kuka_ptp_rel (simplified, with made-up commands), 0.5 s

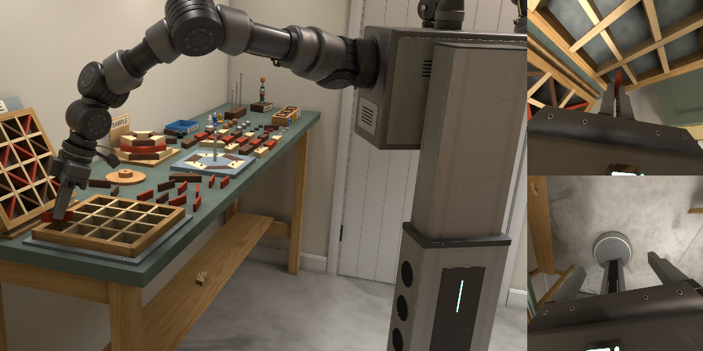R joints 134 21 -99 129 -67 36 -158, 368 -119 303, 0 0 -100, 0 -100 0, 110. L joints 57 121 -110 76 -38 7 163, -44 880 62, -11 33 -94, -95 -31 0, 6. Torso joints 772. Base. Camera -1171 665 505, 93 -18 -30, -18 -98 5

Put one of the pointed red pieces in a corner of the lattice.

R: PTP_REL {A1 -0.01, A2 -0.21, A3 0.00, A4 -0.18, A5 -0.01, A6 0.04, A7 0.01}
L: PTP_REL {A1 0.60, A2 -0.42, A3 -0.69, A4 -0.67, A5 0.14, A6 0.11, A7 -0.19}
L: GRIP(0.0)
